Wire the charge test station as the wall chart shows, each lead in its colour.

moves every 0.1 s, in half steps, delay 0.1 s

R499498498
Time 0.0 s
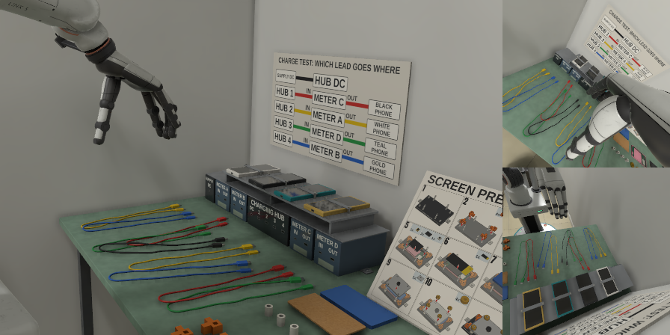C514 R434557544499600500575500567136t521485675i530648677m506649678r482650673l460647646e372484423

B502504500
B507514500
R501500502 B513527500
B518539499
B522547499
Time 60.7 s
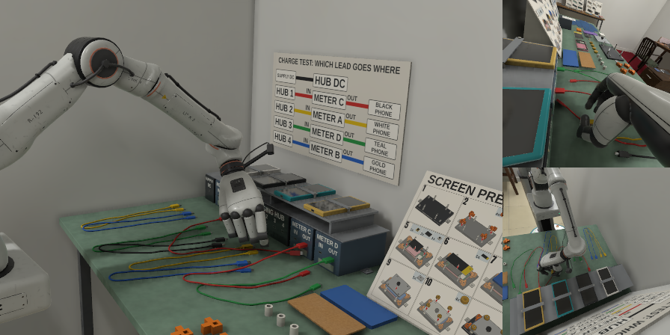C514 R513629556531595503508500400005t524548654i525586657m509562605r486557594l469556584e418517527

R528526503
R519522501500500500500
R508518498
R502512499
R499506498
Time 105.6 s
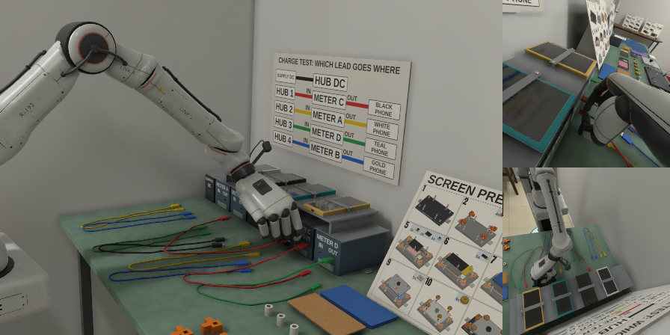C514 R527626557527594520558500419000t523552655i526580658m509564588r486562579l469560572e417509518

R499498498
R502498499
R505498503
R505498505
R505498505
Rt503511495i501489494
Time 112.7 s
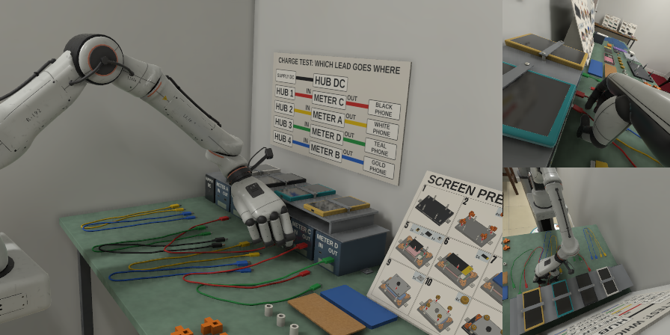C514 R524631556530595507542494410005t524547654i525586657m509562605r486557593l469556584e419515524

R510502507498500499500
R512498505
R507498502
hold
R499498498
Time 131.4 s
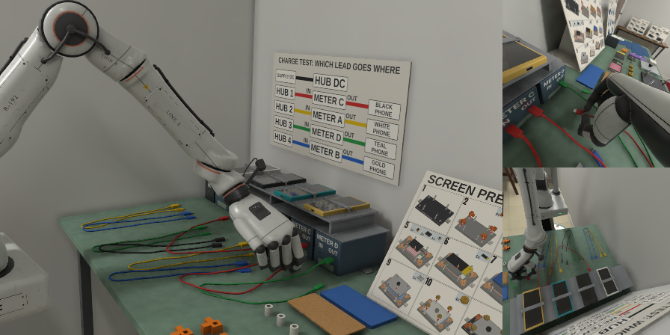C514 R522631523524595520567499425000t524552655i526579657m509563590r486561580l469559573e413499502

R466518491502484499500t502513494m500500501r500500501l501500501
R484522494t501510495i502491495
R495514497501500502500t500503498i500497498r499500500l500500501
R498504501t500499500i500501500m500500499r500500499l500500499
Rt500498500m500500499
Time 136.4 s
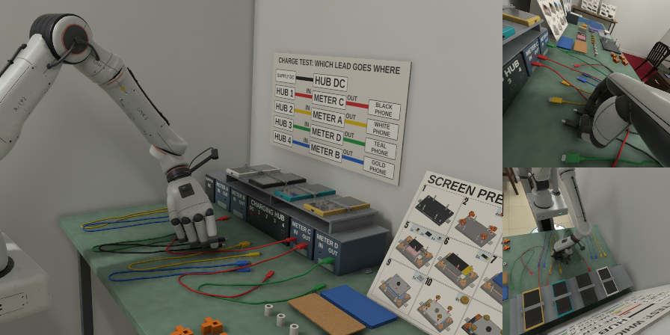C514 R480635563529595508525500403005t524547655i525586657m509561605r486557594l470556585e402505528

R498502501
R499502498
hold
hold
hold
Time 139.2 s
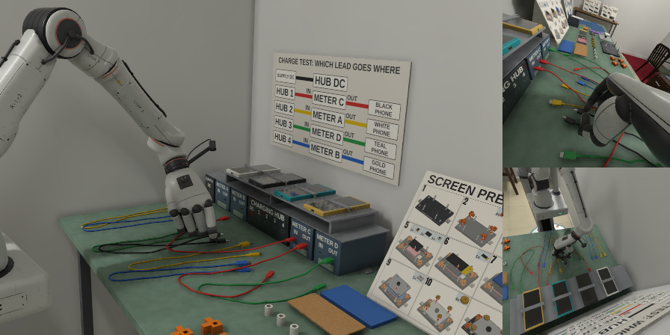C514 R479629564529595508527500404000t524552654i526580656m509561593r486558583l470558575e399502526

hold
R506480515m500502498r499502498l500501499
R515464533500496500500
R523460552500490500500
R529472565500486500500
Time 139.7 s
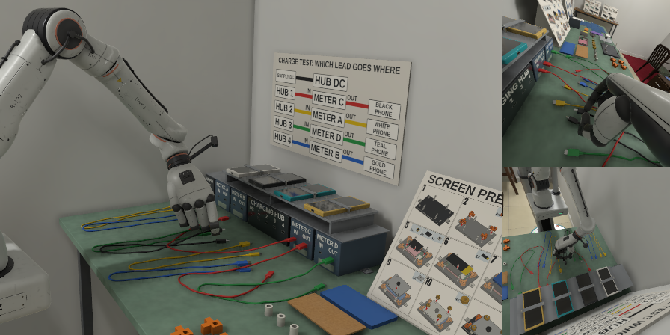C514 R481626568529595509528500404000t524552654i526580656m509564589r486560580l469559573e399503526

R534484578499482498500
R538494585501478498500
R537504579502480499500
R534508569502484499500
R528516556502490499500
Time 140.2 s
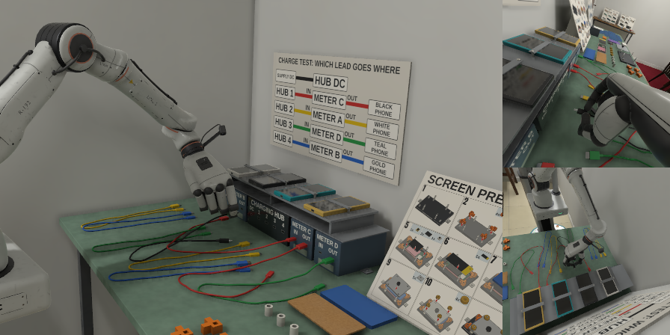C514 R491623591526596513544500410000t524552654i526580657m509564589r486560580l469560572e404513536

R525518543503494497500
R525518530
R521512517
R512506505
hold
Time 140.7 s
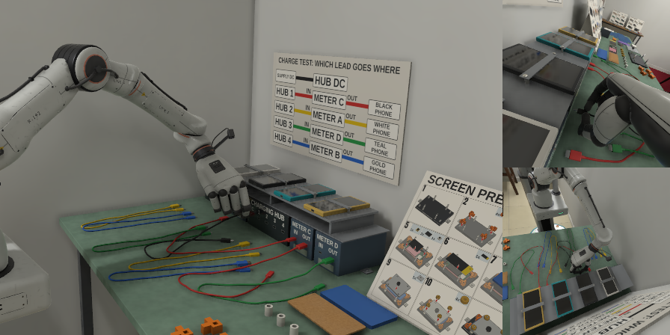C514 R497627600527595514547500412000t524552654i526580657m509564589r486560580l469560573e408521541

hold
R501498498
hold
hold
R499502496
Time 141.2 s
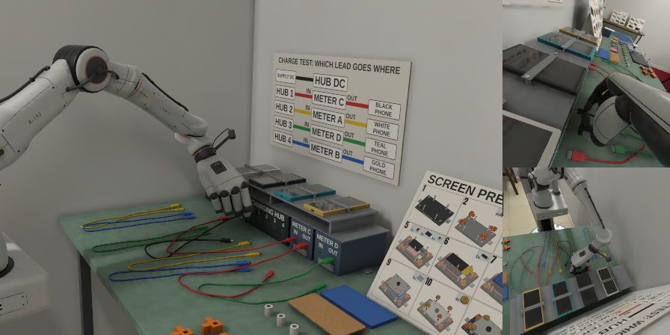C514 R498627600527595515548500412000t524552654i526580657m509564589r486560580l469560572e408521541

hold
hold
hold
R502498499
hold
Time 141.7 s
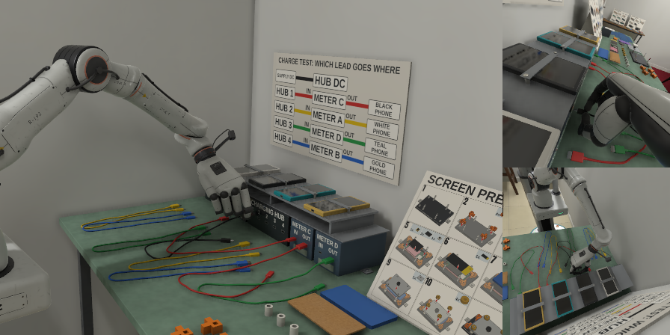C514 R498628600527595515548500412000t524552654i526580657m509564589r486560580l469560572e408521541

R504498501
R507498502
R509498502
R509496504
R510494506
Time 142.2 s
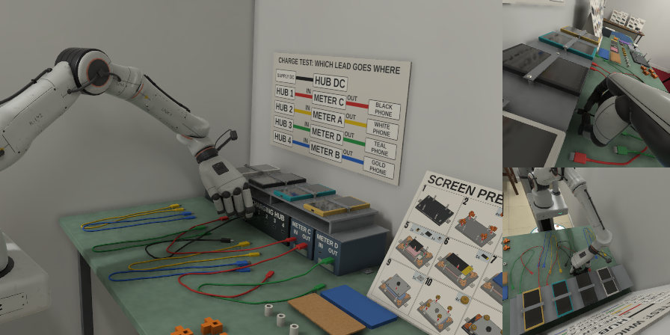C514 R499628601527595515547500412000t524553654i526580657m509564589r486560580l469560572e408523542

R510494507
R510496506
hold
hold
hold
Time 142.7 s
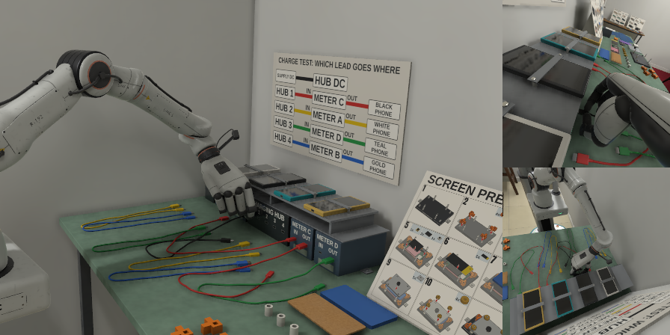C514 R500628601527595515547500412000t521553654i526580657m509564589r486560580l469560572e409524542

R502496499t504509496i502491495
R501498498t500501500i500499500
R501498498t500499500i500501500
R499498498t500498500i500502500
R490498494501502502500t501497500i500502500
R480500489501506502500t500497500i499503500
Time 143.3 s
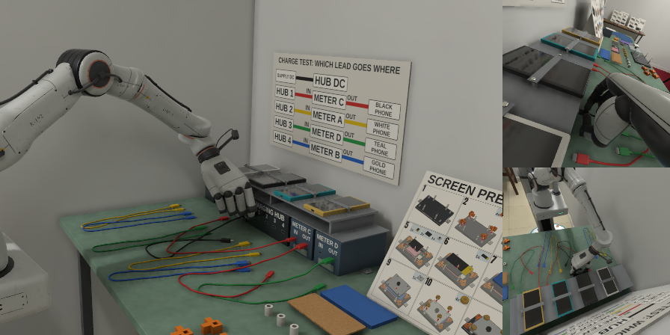C514 R500628601527595515548500412000t521551654i526582657m509564589r486560580l469560572e409523542

R475500486500508500500
R478498488500508500500t500499500i499503500m500499503r500499502l500499502
R486498494t502499500m500499508r500499505l501497504
R495500497500502500500m500499508r500499505l501497508
Rt502499501m500500509r500498509l501499505
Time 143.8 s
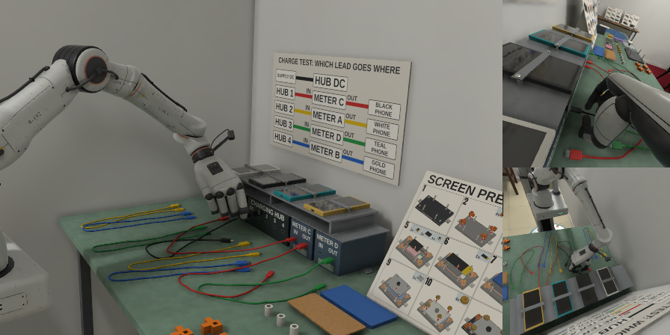C514 R495628599528595514543501410005t522548654i525586657m509563594r486559583l469557576e407521542

Rm499499508r500499507l500500503
Rt501500500i500499499m499499507r500499506l500500502
R501498498t501500500m500500503r500500503l500500502
Rt501503500i501496500m500501503r500500503l501499504
R501500498t501505500i501495500
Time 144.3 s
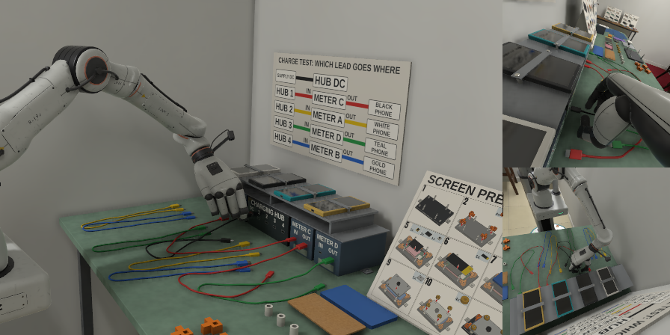C514 R495628599528595513542500409005t524548654i525586657m509561604r486557592l469556581e407522542

Ri500495500
Rt500503500i500494500
Rt499503500i500495500
Rt500503500i501494500
Rt500503500i501495499
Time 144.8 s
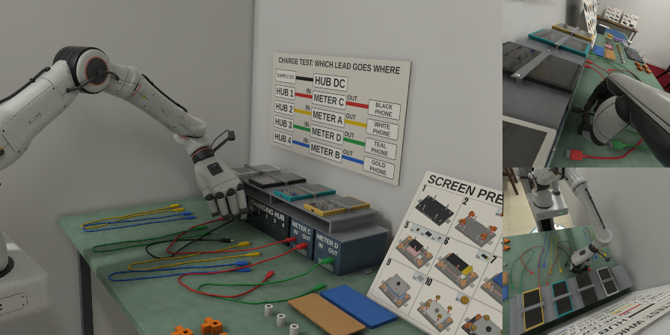C514 R495629599528595513542500409000t524553655i526579657m509562606r486557594l469556584e407522542

Rt500504500i501494499
Rt500504500i501495499
R502498499t500504500i501495499
R507498502t500505499
R510496506t500502499i500499499
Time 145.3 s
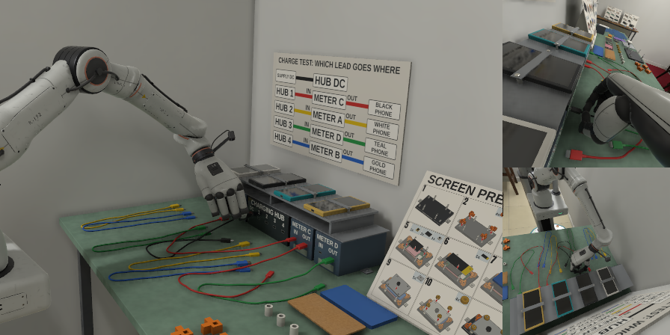C514 R496629599528595513542500409000t525557656i527574658m509562606r486557594l469556584e408522542

R510494507t501507496i501492495m500500498r500500498l501500499
R512494507t503514492i502485491m500499495r500500496l501501496
R513494509t504519489i504480487r500500496
R516492512m500500495r500500496l501501496
R515494510m500500495r500500496l501501497
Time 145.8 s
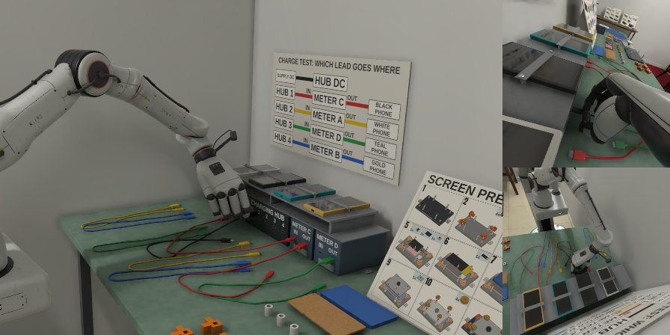C514 R497628600527595513542500409000t524558655i529574658m509561602r486557591l470556581e408524543

Rr500500496l501501497
Rm500500496r500501496l500501497
Rm500500496r500501496l500501497
Rm500500496r500501496l500501497
Rm500500497
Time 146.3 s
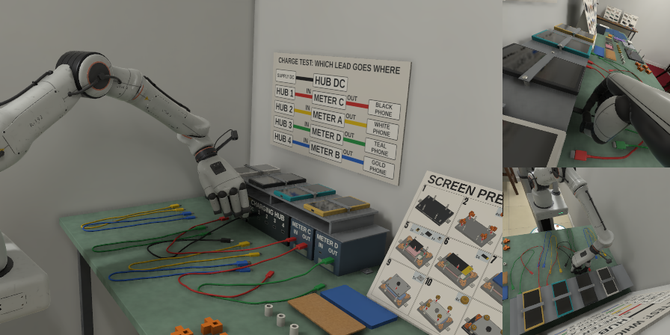C514 R497628601527595513542500409000t523558655i526574658m509562594r486558584l470558575e409525543

R509496504t504515490i503484489m500500499
R504496499t503505495i501495494m500500503r500499503l501499502
R501496498t502493499i499508498m500500511r500499509l501497508
Rt501490500i498511500m500500513l500498506
R497498497t501488502i498512501
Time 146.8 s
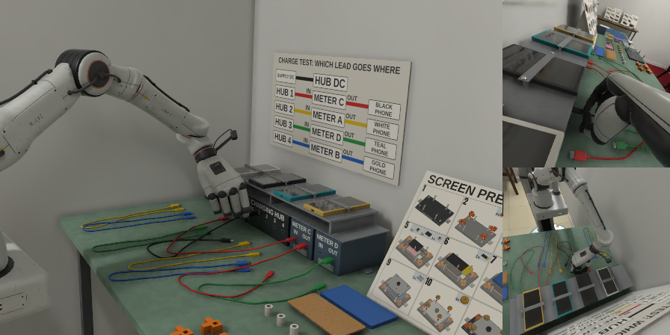C514 R497628601528595514542501409000t524556653i526578655m509561599r486557588l470556579e408524543

R493498496499500498500i499505501m500500503r500500503l500500503
R493498496t501497501r499500503l501499504
Rt500501500l500500503
Rm499500500l500500502
R499498496
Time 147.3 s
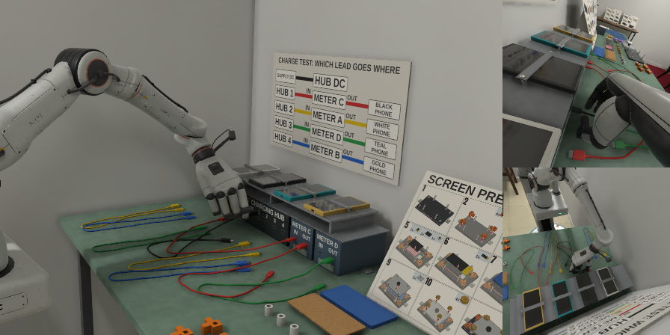C514 R496628600529595513542500409005t524547655i525586657m509561605r486557594l469556584e408523542

hold
hold
hold
R477478486
R455462471500498500500
R435464460
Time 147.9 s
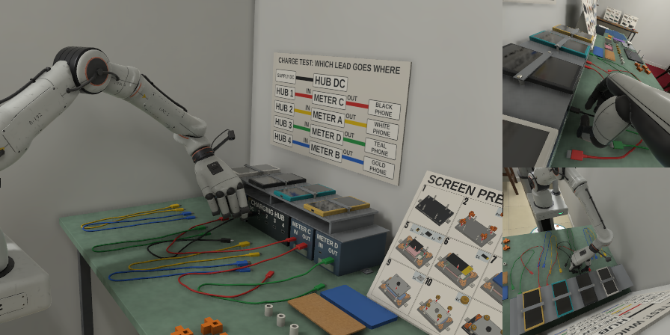C514 R493625598529595513542500409005t524548655i525586657m509561605r485557594l469556585e404516539

R426482450499498502500
R421492449
R421498449499498502500
R429510453
R437522460
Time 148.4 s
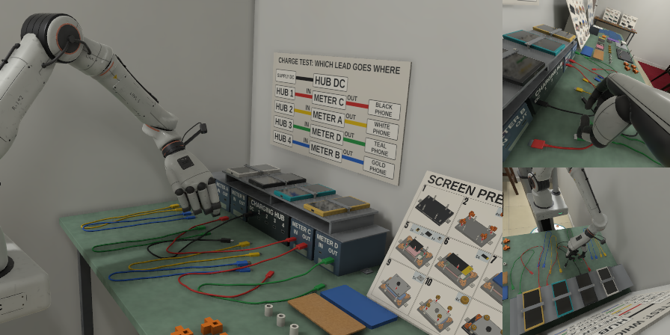C514 R475622587528595514545500411005t524548655i525586657m509561605r485557594l469556585e395504531

R450530468
R464530477
R482518486i501500500
R494504493
hold
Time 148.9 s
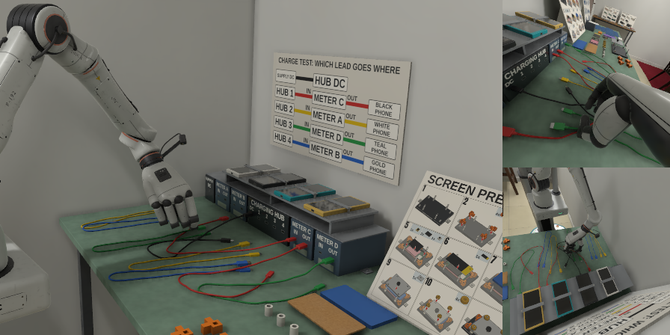C514 R463629580528595514545500411005t524548655i526586657m508561605r485557594l469556585e390501529

hold
R521508509500498500500i499500500
R540516518500496500500i499499500
R542522517
R532522512502498499500
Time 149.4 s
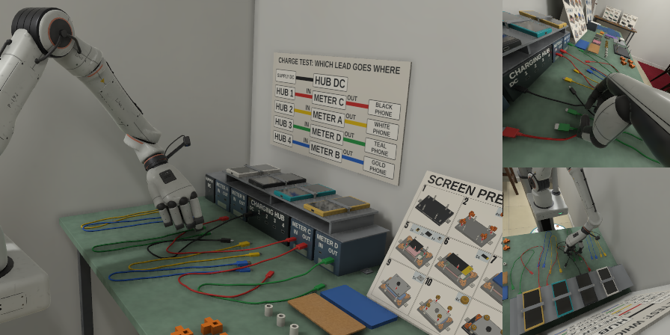C514 R467631582527595514546500411004t524548655i526586657m508561605r485557594l469556585e393503531

R516520506
R504516499
R499508498
hold
hold
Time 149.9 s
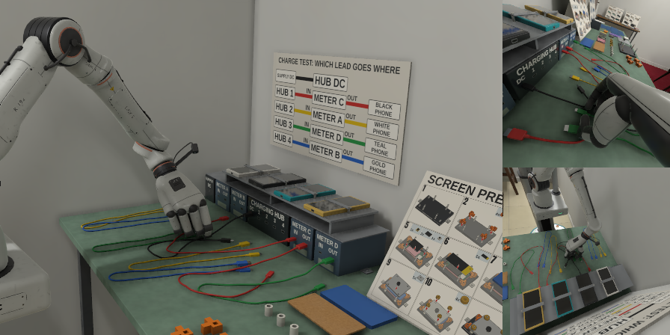C514 R471636584527595514546500411004t524548655i525585657m508561605r485557594l469556585e396507534

Rt500505500i500495500
hold
Ri500495500
Rt500503500i500495500
Rt500503500i501495500
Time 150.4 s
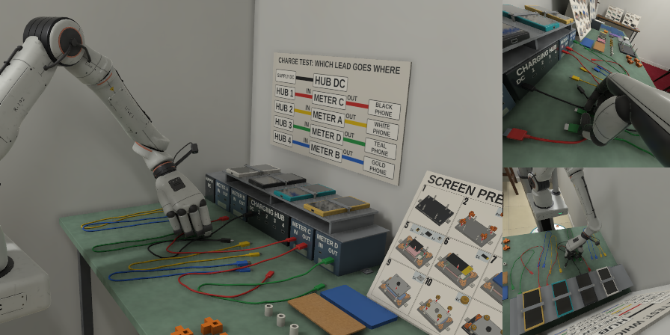C514 R471635583527595514547500411000t524552655i526582657m508561605r485557594l469556585e396507534

Rt500499499i500499499
R499502498t501504498i501495497m500501499r500500498l501500498
Rm500501497r500501497l501500497
R499494498i501495498m500501497r500501496
R497484497i501494498m500500497r500501497l500500498
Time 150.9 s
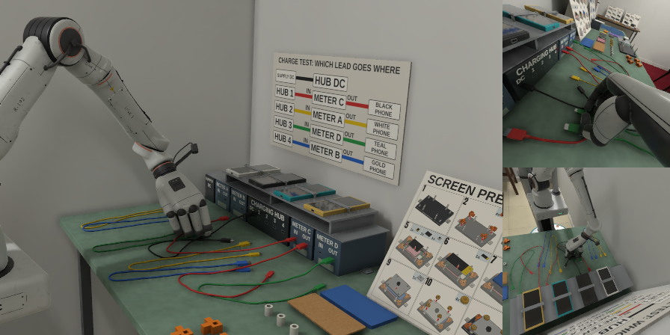C514 R471636583527595514547500411000t524553654i526581657m509562604r486557592l470556583e396507534

R497474497t501506498m500500497r500501497l500501498
R495466495t501506497i501493497m500500496r500501496l500501497
R495472495t501507497m500500496r500501496l501501497
R497486497t501508496i501492496m500500496r500501496l501501497
Rm500500496r500501496l501501497
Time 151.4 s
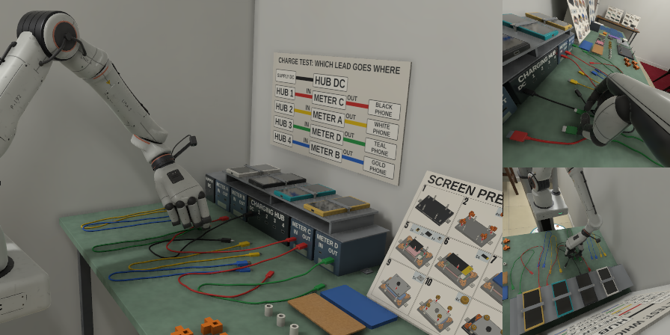C514 R470630583527595515547500412000t524552655i526580657m509562598r486559587l469557579e394504531

Rm500500496r500501496l500501497
Rm500500496r500501496l500501497
Rm500501496r500501497l500501497
R508492500
R528480505m500502498r499502498
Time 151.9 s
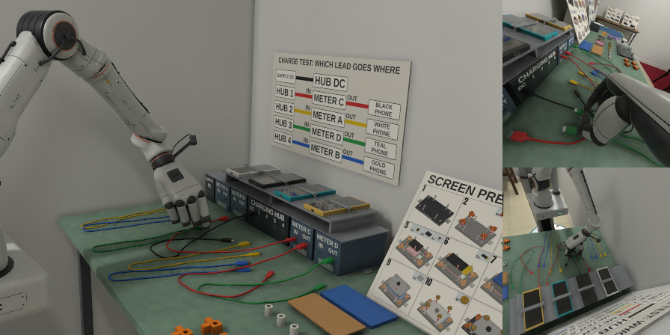C514 R470629583527595515547500411000t524552655i526580657m509562591r486560581l469559574e394504531

R548468509500498500500
R563458511
R570456499
R574460475500498500500
R576468452
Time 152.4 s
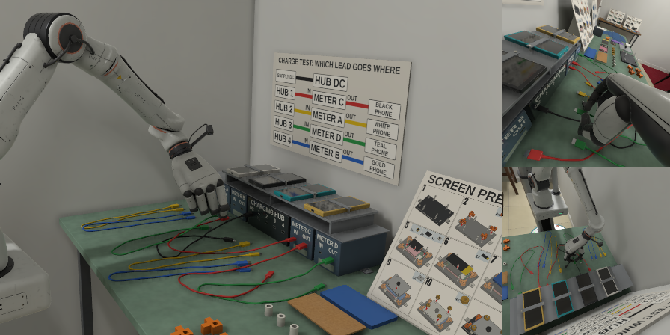C514 R484621585527595515547500412000t524552655i526580657m509564589r485561580l469559573e399505530

R568476433t501510495i502490495
R561482423501498498500t501512494i502489494
R559482421t502513493i503487493
R559488423499498498500t502515493i503486492
R560500425t502516492i503484491
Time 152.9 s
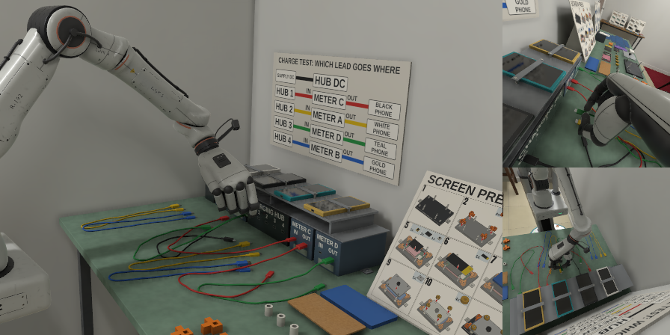C514 R503615568526595516549501413000t524553655i526580657m509564589r485561580l469559573e404501520

R563510422t502517491i502483490
R564512424499500498500
R563510428499498498500
R565510428
R562514433
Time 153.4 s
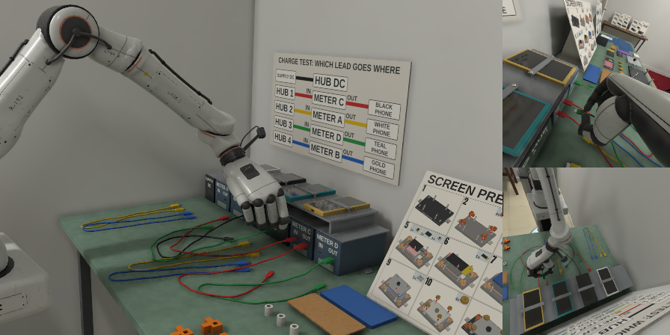C514 R521617548526595516551501414000t524553655i526580657m509564589r485561580l469559573e411502513

R556522439499500498500
R545530452499498498500
R535532469
R527528486
R525522501
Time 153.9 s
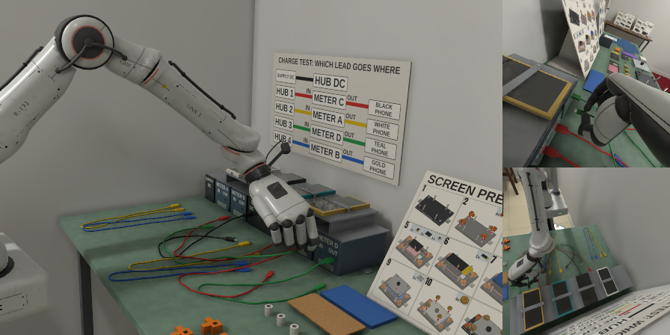C514 R536624533525595516552501415000t524553655i526580657m509564589r485561580l469559573e421508509

R519510509
hold
R498498501t503516492i503485491m500500499l500500499
Rt502511494i502489494r500500499
Rt501508496i501492496
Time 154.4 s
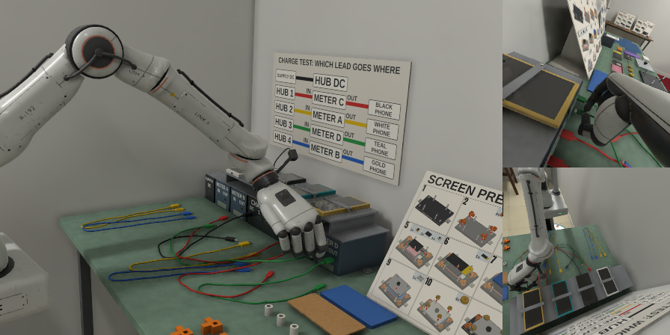C514 R539627534526595516552500414000t524553655i526580657m509564589r485561580l469559572e423511510

hold
hold
R498498501
hold
hold
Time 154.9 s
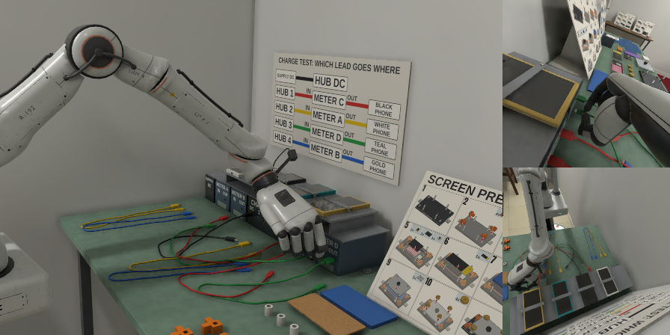C514 R539627534526595516552500414000t524553655i526580657m509564589r486561579l468559572e423511510

hold
hold
hold
R501498502500502500500
R502496506500504500500
